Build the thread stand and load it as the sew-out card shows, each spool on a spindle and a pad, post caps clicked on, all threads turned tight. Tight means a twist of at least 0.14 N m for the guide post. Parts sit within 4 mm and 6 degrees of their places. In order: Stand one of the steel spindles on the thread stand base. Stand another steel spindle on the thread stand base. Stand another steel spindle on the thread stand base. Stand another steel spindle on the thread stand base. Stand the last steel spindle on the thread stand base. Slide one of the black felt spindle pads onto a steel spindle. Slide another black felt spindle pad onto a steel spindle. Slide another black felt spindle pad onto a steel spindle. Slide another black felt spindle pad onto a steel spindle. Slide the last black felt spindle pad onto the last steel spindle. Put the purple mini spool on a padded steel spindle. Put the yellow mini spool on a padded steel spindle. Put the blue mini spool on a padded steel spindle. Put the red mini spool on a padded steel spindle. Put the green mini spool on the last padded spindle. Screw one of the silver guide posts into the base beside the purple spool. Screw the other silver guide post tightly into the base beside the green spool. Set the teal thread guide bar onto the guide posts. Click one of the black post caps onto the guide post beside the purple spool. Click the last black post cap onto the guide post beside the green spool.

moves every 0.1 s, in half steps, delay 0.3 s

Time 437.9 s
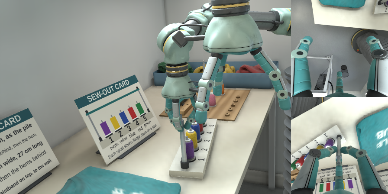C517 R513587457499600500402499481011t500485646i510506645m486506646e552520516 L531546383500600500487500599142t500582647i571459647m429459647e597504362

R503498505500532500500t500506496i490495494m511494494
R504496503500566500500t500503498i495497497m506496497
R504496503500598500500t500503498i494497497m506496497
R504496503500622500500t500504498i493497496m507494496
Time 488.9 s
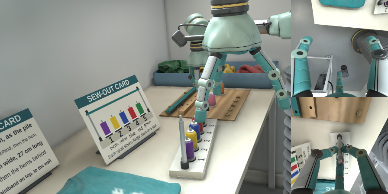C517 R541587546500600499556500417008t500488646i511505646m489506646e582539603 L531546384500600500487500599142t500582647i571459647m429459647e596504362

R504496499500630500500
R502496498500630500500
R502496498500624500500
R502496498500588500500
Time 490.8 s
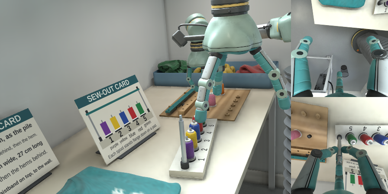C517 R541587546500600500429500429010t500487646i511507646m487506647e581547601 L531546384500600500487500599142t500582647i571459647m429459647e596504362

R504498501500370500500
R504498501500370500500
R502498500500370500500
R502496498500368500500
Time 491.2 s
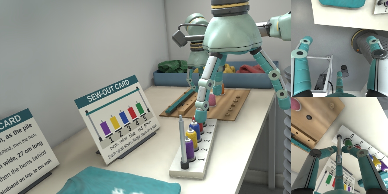C517 R541587546500600500485500401014t500485646i512508646m486506647e581543602 L531546384500600500487500599142t500582647i571459647m429459647e596504362

R502496498500368500500
R502496498500368500500t500501499
R502498500500370500500
R502498500500370500500
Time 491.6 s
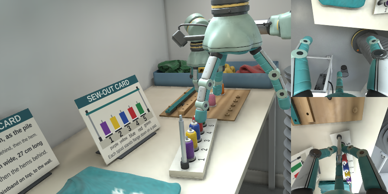C517 R541587546500600500550500413014t500485646i512508646m486507647e582539603 L531546384500600500487500599142t500582647i571459647m429459647e596504362

R502498500500370500500
R504496499498370500500
R502496498498370500500
R504496501500368500500
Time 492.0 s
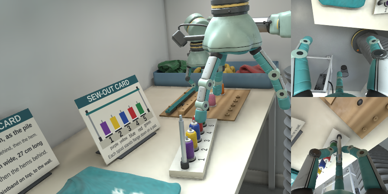C517 R541587546500600500598500482014t500485646i512508646m486507647e582535603 L531546384500600500487500599142t500582647i571459647m429459647e596504362

R502498500500368500500
R502498500500368500500
R502498498498370500500
R502496500498370500500
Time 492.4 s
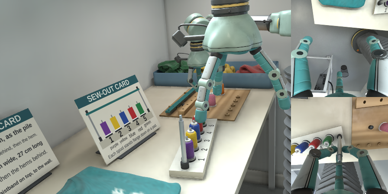C517 R541587546501600500583499556014t500485646i513508646m486507647e582532603 L531546384500600500487500599142t500582647i571459647m429459647e596504362

R502496500500370500500
R502498500500370502500
R502498498500368502500
R504498499500368500500
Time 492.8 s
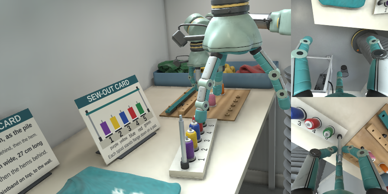C517 R541587546501600500520500598014t500486645i513509646m486507647e582529603 L531546384500600500487500599142t500582647i571459647m429459647e596504362

R502496500500368500500
R502496500500370500500
R502496500500370500500i499499499
R502498500500376500500
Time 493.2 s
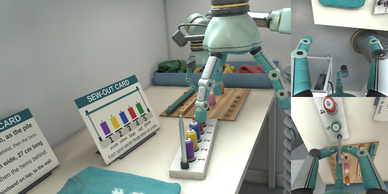C517 R541587546500600500446500584014t500486645i513508646m486507647e583526603 L531546383500600500487500599142t500582647i571459647m429459647e596504362

R502498498500412500500
R502498498500454500500
hold
R502498500500496500500
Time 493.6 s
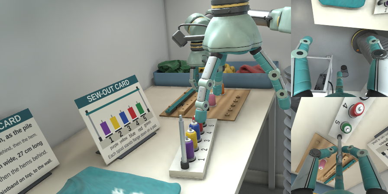C517 R541587546500600500403500523013t500486645i512508646m486507647e583524603 L531546384500600500487500599142t500582647i571459647m429459647e596504362

hold
hold
hold
hold
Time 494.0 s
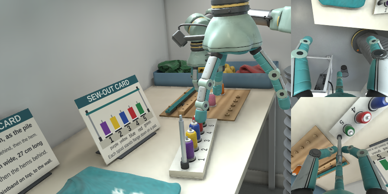C517 R541587546500600500400500503013t500486645i512508645m486507647e583523603 L531546384500600500487500599142t500582647i571459647m429459647e596504362

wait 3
R504498501500504500500t500502501i498498501m505498500
R504498501500510500500
R502498500500518500500t500503501i502501501m501501500
R502498500500532500500t500502499i496498498m506497497
R502498500500566500500t500510494i485492491m516491490
R502498500500602500500t500517490i476486484m525485483
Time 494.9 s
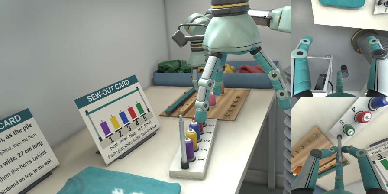C517 R541587546500600500400500505011t500487646i512507647m487506648e583523603 L531546384500600500487500599142t500582647i571459647m429459647e596504362

R502498498500628500500t500519488i474486481m526484480
R502496498500638500500t500513493i480491488m519488487
R504496499500640500500t500514492i479491487m520487486
R502496500500640500500t500516490i476489484m522486483
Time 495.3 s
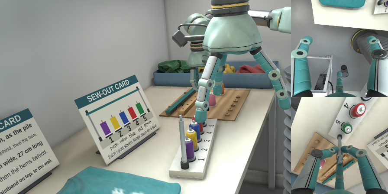C517 R541587546500600500407500537008t500488646i511506646m490506647e583524603 L531546384500600500487500599142t500582647i571459647m429459647e596504362

R502496500500640500500t500518489i474488482m525484481e496510497
R502496500500642500500
R504496501502642500500
R504496501502642500500m524484481
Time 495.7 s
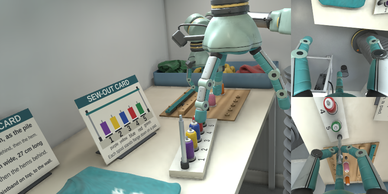C517 R541587546500600500463500593008t500488645i511505646m490506646e583528603 L531546384500600500487500599142t500582647i571459647m429459647e596504362

R504496499500640500500
R504496501500640500500
R504496501500640500500
R504496501500640500500
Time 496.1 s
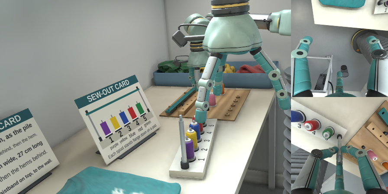C517 R541587546500600500535500594007t500488645i511505646m490506646e582530603 L531546383500600500487500599142t500582647i571459647m429459647e596505362

R504496499500640500500
R504496499502640500500
R504496499502642500500i474490482
R504496499500636500500
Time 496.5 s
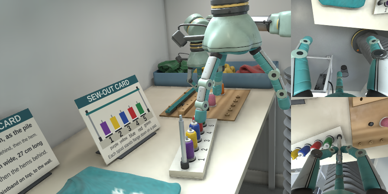C517 R541587546500600500596500528007t500488645i511505646m490505646e582533603 L531546384500600500487500599142t500582647i571459647m429459647e596505362

R504496499500614500500
R504496501500586500500
R504496499500566500500
R504496499500558500500
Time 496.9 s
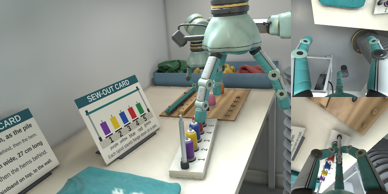C517 R541587546500600500586500449007t500488645i511505646m489505646e582537603 L531546384500600500487500599142t500582647i571459647m429459647e596505362

R504496499500556500500
R504496499500556500500
R504496499500556500500
R504496499500556500500
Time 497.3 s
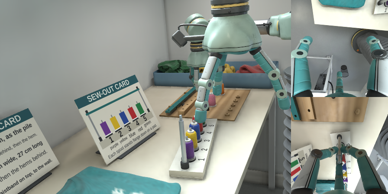C517 R541587546500600500554500416007t500488645i510505646m489505646e582539603 L531546384500600500487500599142t500582647i571459647m429459647e596505362

R504496499500556500500
R504496499500556500500
R504496499500556500500
R504496499500556498500t501519489i473491482m523483482
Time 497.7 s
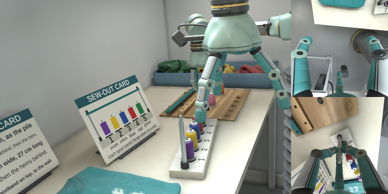C517 R541587546500600500523500403007t500488645i510505646m489505646e582541603 L531546384500600500487500599142t500582647i571459647m429459647e596505362

R504496499500556498500
R504496499500556498500
R504496499500544500500t501518489i472493482m522481482
R504496499500532500500
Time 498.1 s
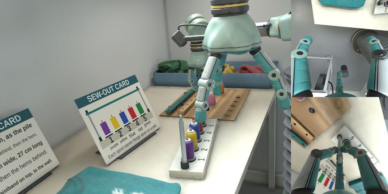C517 R541587546499600500490500401007t500488645i511504646m490506646e582543602 L531546384500600500487500599142t500582647i571459647m429459647e596505362

R504496499500522500500t501518489i471494481m521479481
R504496499500520500500
R504496499500520500500t501518489m520477481
R505496497500520500500
